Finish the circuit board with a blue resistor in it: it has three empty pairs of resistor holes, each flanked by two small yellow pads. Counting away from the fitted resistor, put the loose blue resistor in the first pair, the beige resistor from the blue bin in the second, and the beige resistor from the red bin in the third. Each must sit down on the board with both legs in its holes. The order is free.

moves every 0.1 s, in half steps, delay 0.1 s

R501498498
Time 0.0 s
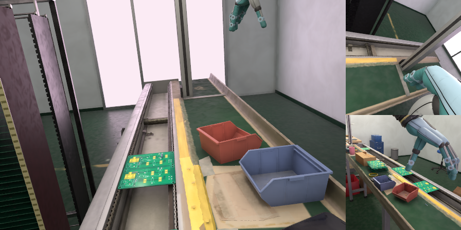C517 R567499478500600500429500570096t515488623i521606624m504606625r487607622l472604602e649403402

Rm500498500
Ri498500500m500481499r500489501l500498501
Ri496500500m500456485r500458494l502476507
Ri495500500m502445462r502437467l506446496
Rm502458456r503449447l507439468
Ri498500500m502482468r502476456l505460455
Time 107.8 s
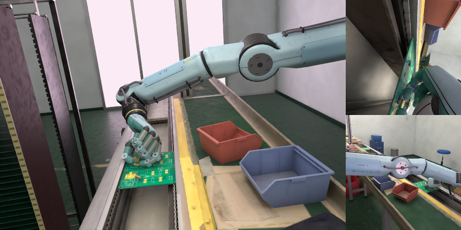C517 R470575387459555427587500451008t516530607i518562608m506544564r490541557l479540552e555519414

R502492496
R501486498501502498500
R503482497503504495500t500503498i501494497r500501499l500501499
R506478496504508491500t499501499i501496498m500500501r500501500
R510480493510512483500i501495498m500500502l500500501
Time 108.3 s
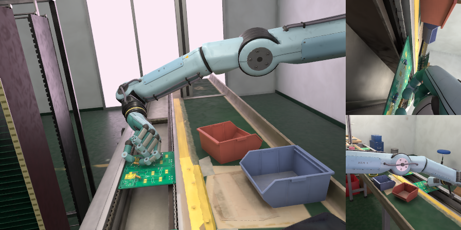C517 R471573386459556428587499450009t518530607i518562608m506545563r490542556l478542551e554516413

R511482490513518477500r500500502
R513484486517522473500m500500502l501499502
R515486487519526469500
R516486485520526467500
R515488487520526465500
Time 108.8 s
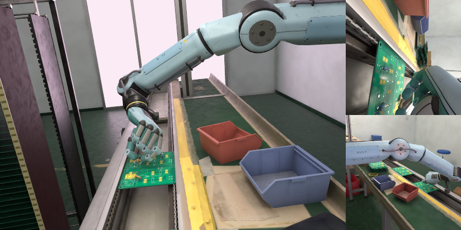C517 R473571384461570440577490437009t517529607i518562608m506545565r490542558l479541553e553500406

R515490487520526465500
R515492487520526467500t499501498
R513492486520526467500
R514494484520526467500
R513496486521526468500
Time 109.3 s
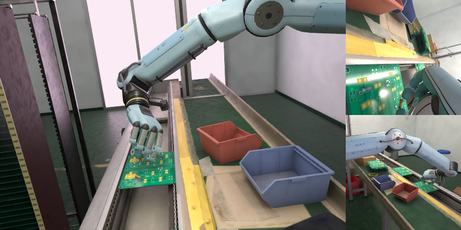C517 R476570383471586458561483422009t517529606i518562608m506545565r490542558l479541553e554491399

R516498485521526468500
R515498487520526467500
R515496487520526465500
R515498487520526465500
R513498486520526467500
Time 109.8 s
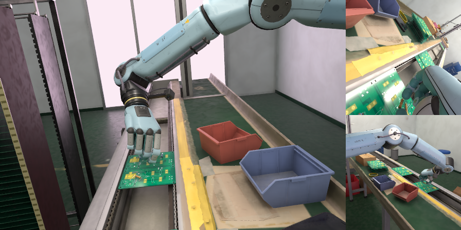C517 R479571381487596477540484410009t517529606i518562608m506545565r490542558l479541553e554487392

R513498486520528467500
R515498487520528467500
R514498489520526467500
R514500489520526467500
R512500488519524469500
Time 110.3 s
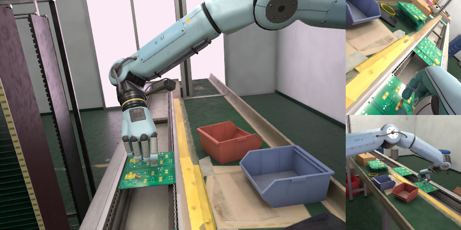C517 R483571379508599491518490402009t517529606i518562608m506545565r490542558l479541553e554487386

R511502490518522471500
R510504492515518478500
R510508493510514483500
R506506496
R504506500
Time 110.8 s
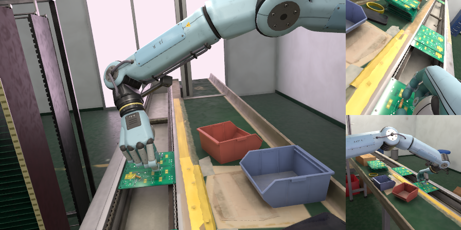C517 R485572377525597500503499400009t517529606i518562608m506545565r490542558l479541553e554490383

hold
hold
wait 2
R503500499
R504502500
R504504500500502500500
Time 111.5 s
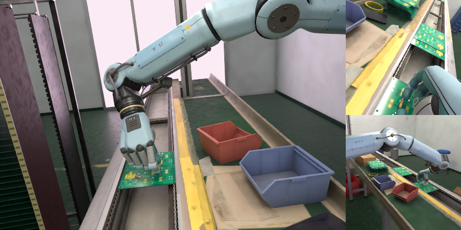C517 R485573377526597500502500400009t517529606i518562608m506545565r490542558l479541553e554491383

R503506499
hold
hold
R502498501
hold
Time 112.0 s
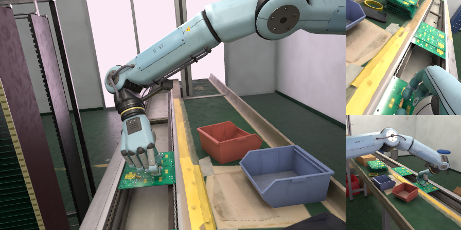C517 R485575377526597500502500400009t517529606i518562608m506545565r490542558l479541553e554492383

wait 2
R503500499
hold
R503502499
hold
R502500501
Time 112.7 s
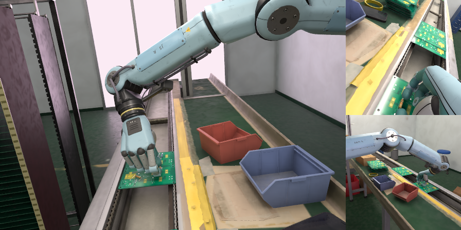C517 R486575377526597500502500400009t517529606i518562608m506545565r490542558l479541553e554492383

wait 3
R503498499
hold
hold
R502498501
hold
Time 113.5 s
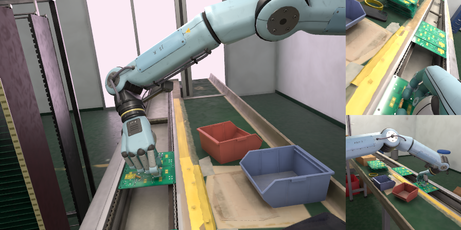C517 R486576377526597500502500400009t517529606i518562608m506545565r490542558l479541553e554492383

R502500501
R503498499
hold
hold
R503498499
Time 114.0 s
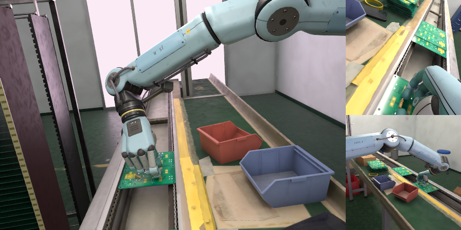C517 R486576377526597500502500400009t517529606i518562608m506545565r490542558l479541553e554492383

hold
R502500501
R502502501
hold
R501500498
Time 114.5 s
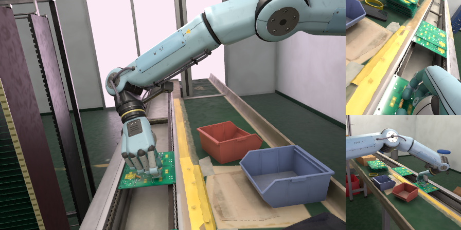C517 R486576377526597500502500400009t517529606i518562608m506545565r490542558l479541553e554493383

R501500498
hold
hold
hold
Rt500501500i501498499
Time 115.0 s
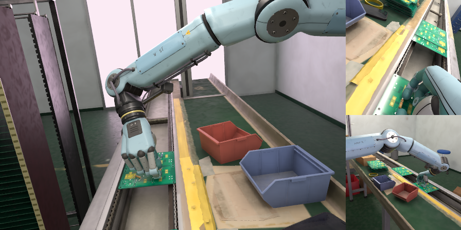C517 R485577377526597500502500400009t517529606i518562608m506545565r490542558l479541553e554493383

Rt499500500i500499500
Rt500499500i500501500
hold
Rt500498500i500502500
Rt500498500i500502500
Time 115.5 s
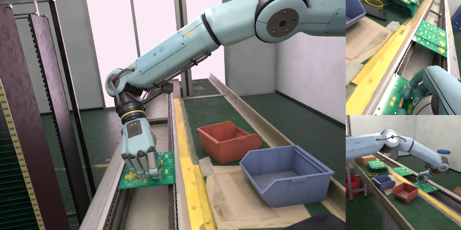C517 R485577377526597500502500400010t517528606i518562608m506545565r490542558l479541553e554493383

Rt499495500i499504500
Rt499495501i499503500
hold
Ri500501500
hold
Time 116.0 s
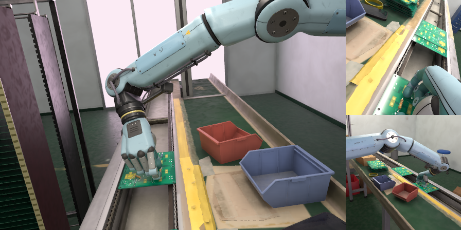C517 R485577377526597500502500400017t516523606i517566608m506545565r490542558l479541553e554493383

hold
R502498501
R502496501
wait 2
R504494500
R504488500t500501500
R506480501i500501500m500500501r500499501l500500501
R507474503500498504500t501502500m500499505r500500503l500499504
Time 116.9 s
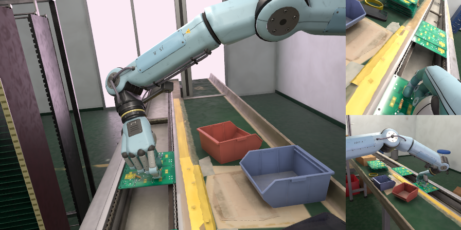C517 R486576377526597500502500400017t516523607i517566608m506545566r490542558l479541553e554493383

R506470507499496511500t501503500m500500506r500501504
R503470512499496517500m500500506r500500504l500499504
R497476521497494525500m500500504l501499503
R490482526496492533500r500500502e512448508
R484488530495490540500r500500502
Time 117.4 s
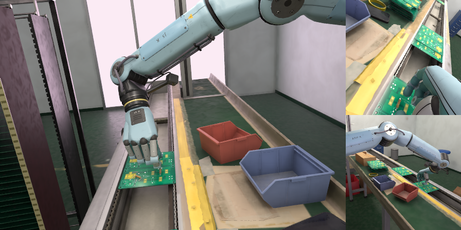C517 R485571380515599499505499400014t517526607i517567608m506544573r490542563l479539558e555485382

R483490532496488542500r500499501l500500501
R482494534496488542500m500500501r500499501
R482494534496488542500r500499501
R480496535493488543500
R480496533493488543500r500499501
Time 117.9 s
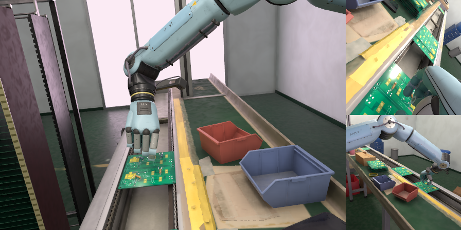C517 R480570386486599495514497401014t517527607i517567608m506544574r490541565l479539560e558475385

R480496535493490543500
R481496535496490542500
R482496534496490542500
R483496532495490540500
R484498526496490533500
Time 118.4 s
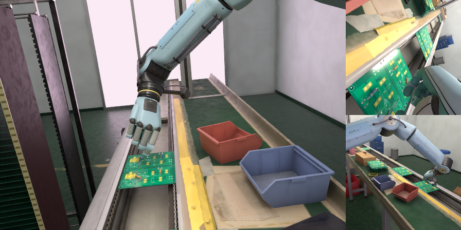C517 R474569393457590489522499402014t517527607i517567608m506544574r490540566l479539560e559471391

R488498521496492527500
R492498512
hold
hold
hold
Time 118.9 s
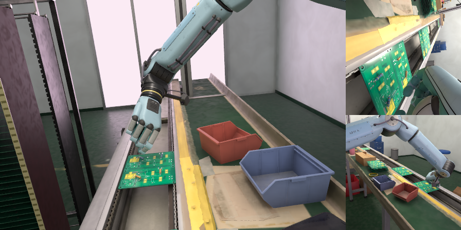C517 R471569397445582485527500404014t517527607i517567608m506544574r490540566l479539560e559471396

R502498501498496504500t500498500i499501500
R504500502497490507500t500495500i499504500
R504502502492482512500
R504502502491474516500
R504504502489470519500
R504504502488468521500
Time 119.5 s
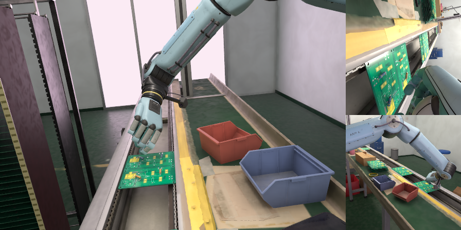C517 R471570397442578477535499406020t517522607i517571608m506544574r490540566l479539560e559473399

R505506503488466521500
R504504502488466521500
R504506502486466520500
R504506502486466520500
R504508502489468519500
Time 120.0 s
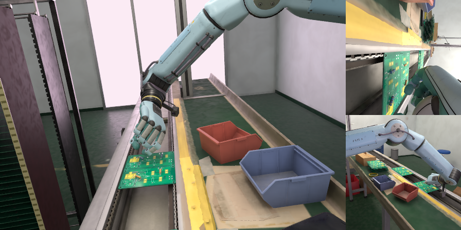C517 R472571396439566456557498418021t517522607i517571608m506544574r490540566l479539560e557482407

R502508501490470517500
R502510501491476514500
R502514501493484510500
R503514499
R502512501498496504500
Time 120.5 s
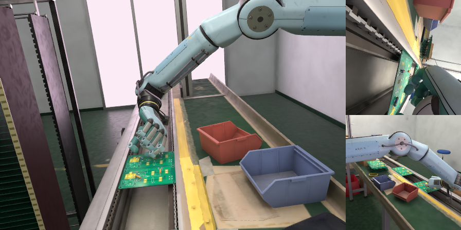C517 R472573396443556440572499431021t517522607i517571608m506544574r490540566l479539560e555494413

R502510501
hold
hold
hold
Rt501504500i501496500
Rt501505500i501494500
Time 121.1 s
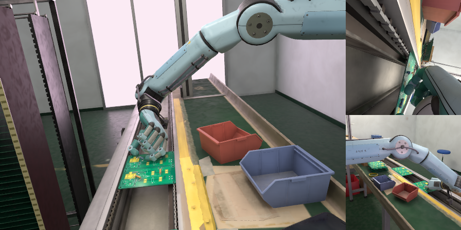C517 R472575396443555439573500432021t516522607i517571608m506544574r490540566l479539560e555496413

hold
Ri501494500
Rt501502500i501494500
Rt501502500
Rt500503500i500494500
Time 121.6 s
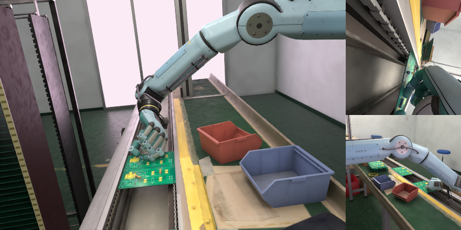C517 R472575396443555439573500432012t517527607i518563608m506544574r490540566l479539560e555496413

Rt500504500i500494500
Rt500504500
Rt500500499i500498499
R501502498t501503498i501496497m500500499r500500499l500500499
Rt501505497i501494496m500500497r500500497l501500497
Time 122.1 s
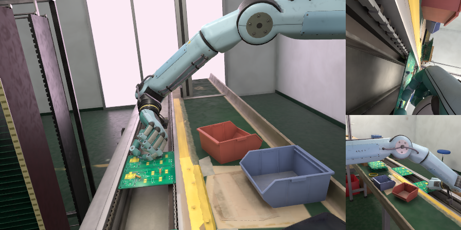C517 R472575396443555439573500432007t517530607i518559609m506544574r490540566l479539560e555496413

Rt501507497i501492496
Rm500500497r500500497
Rm500500497r500500497l501500497
Rm500500497
Rm500500497r500500497
